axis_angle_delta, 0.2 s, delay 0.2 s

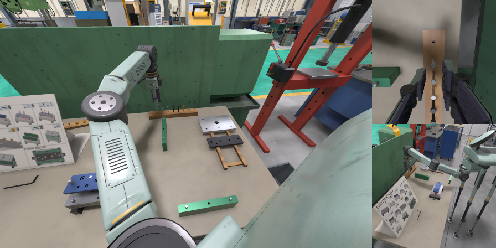R 835 -264 116, 0 0 -100, 88 -47 0, 23. Base. Camera 224 -48 504, 61 -42 -67, -57 -82 0

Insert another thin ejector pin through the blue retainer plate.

position: 0.0 0.1 -2.6
base: 0.0 0.0 0.0
